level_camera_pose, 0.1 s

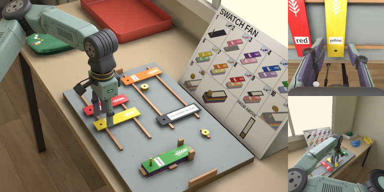R -106 840 941, 0 100 0, 51 0 -86, 49. Base. Camera 903, 1 63 78, 100 -1 0
R474710485500600500551500414049 B500500500

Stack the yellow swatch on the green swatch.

R474711485500600500551500414049
